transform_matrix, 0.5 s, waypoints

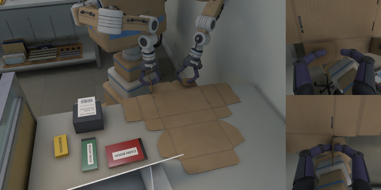R 356 -132 41, 16 -7 -98, -41 -91 0, 0, tips 0 -9 130, 0 5 131. L 424 32 22, 2 -40 -92, -37 -85 36, 34, tips 0 25 130, 0 -25 131. Base. Camera 1094 -711 832, -60 43 -67, 60 80 -2
right matrix: 0.898 -0.409 0.162 0.356 -0.403 -0.913 -0.071 -0.132 0.177 -0.002 -0.984 0.041; gripper: 0.000; thumb: 0.000 -0.009 0.130; index: 0.000 0.005 0.131
left matrix: 0.928 -0.373 0.017 0.424 -0.337 -0.854 -0.397 0.032 0.162 0.362 -0.918 0.022; gripper: 0.034; thumb: 0.000 0.025 0.130; index: 0.000 -0.025 0.131
base: 0.000 0.000 0.000

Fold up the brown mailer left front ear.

right matrix: 0.899 -0.408 0.162 0.355 -0.402 -0.913 -0.069 -0.133 0.176 -0.003 -0.984 0.041; thumb: 0.000 0.008 0.117; index: 0.000 -0.022 0.106
left matrix: 0.910 -0.398 0.113 0.445 -0.378 -0.911 -0.167 0.077 0.170 0.109 -0.979 0.056
